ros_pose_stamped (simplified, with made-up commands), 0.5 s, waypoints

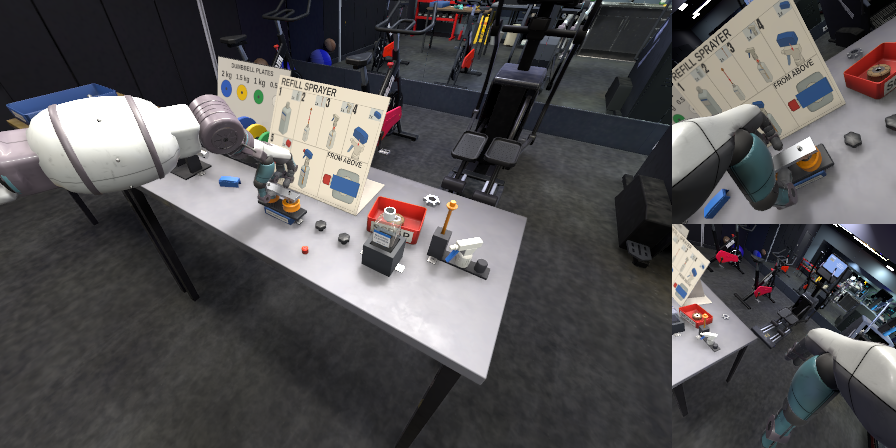R 480 -459 1271, 0 1 -100, 100 -1 0, 119, tips 21 -14 152, 30 130 154, 6 130 155. L 790 328 923, 0 0 -100, -97 26 0, 20, tips 24 -30 133, 25 -86 135, 9 -55 89. Base. Head 15 42. Camera 225 22 1371, 72 19 -67, 26 -97 0
right_pose: {position: {x: 0.4797, y: -0.4587, z: 1.2707}, orientation: {x: -0.710, y: -0.704, z: -0.001, w: 0.002}}
right_gripper: {position: 0.1190}
right_thumb: {thumb_x: 0.0213, thumb_y: -0.0136, thumb_z: 0.1519}
right_index: {index_x: 0.0299, index_y: 0.1296, index_z: 0.1536}
right_middle: {middle_x: 0.0058, middle_y: 0.1303, middle_z: 0.1545}
left_pose: {position: {x: 0.7896, y: 0.3275, z: 0.9227}, orientation: {x: -0.609, y: 0.793, z: -0.001, w: 0.002}}
left_gripper: {position: 0.0203}
left_thumb: {thumb_x: 0.0240, thumb_y: -0.0297, thumb_z: 0.1333}
left_index: {index_x: 0.0253, index_y: -0.0862, index_z: 0.1352}
left_middle: {middle_x: 0.0087, middle_y: -0.0545, middle_z: 0.0892}
base: {forward: 0.0000, left: 0.0000, turn_left: 0.000}
head: {pan: 0.260, tilt: 0.732}

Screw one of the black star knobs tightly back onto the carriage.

right_pose: {position: {x: 0.4795, y: -0.4586, z: 1.2711}, orientation: {x: -0.710, y: -0.704, z: -0.001, w: 0.002}}
right_thumb: {thumb_x: 0.0212, thumb_y: -0.0135, thumb_z: 0.1519}
right_index: {index_x: 0.0300, index_y: 0.1295, index_z: 0.1536}
left_pose: {position: {x: 0.7890, y: 0.3273, z: 0.9503}, orientation: {x: -0.609, y: 0.793, z: -0.001, w: 0.002}}
left_gripper: {position: 0.0195}
left_thumb: {thumb_x: 0.0240, thumb_y: -0.0302, thumb_z: 0.1332}
left_index: {index_x: 0.0254, index_y: -0.0857, index_z: 0.1357}
left_middle: {middle_x: 0.0087, middle_y: -0.0547, middle_z: 0.0918}
head: {pan: 0.261, tilt: 0.732}
